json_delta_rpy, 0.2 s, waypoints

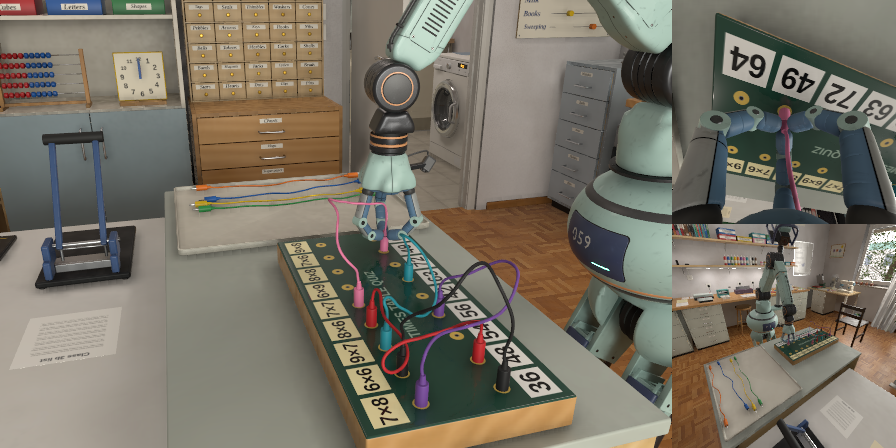R 460 -48 65, 1 0 -100, 17 98 0, 8, tips 0 -12 132, 11 7 132, -10 6 132. Base. Camera 768 777 436, -24 -90 -37, -96 26 0

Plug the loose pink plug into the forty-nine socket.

{"arm": {"position": {"x": -0.3, "y": 0.1, "z": -10.9}, "rotation": {"roll": -0.1, "pitch": -0.1, "yaw": -0.3}, "grip": 0.05, "thumb": {"thumb_x": 0.0, "thumb_y": 18.4, "thumb_z": -13.9}, "index": {"index_x": -23.1, "index_y": -13.5, "index_z": -23.0}, "middle": {"middle_x": 24.0, "middle_y": -13.6, "middle_z": -23.0}}, "base": {"forward": -0.1, "left": -0.5, "turn_left": 0.0}}
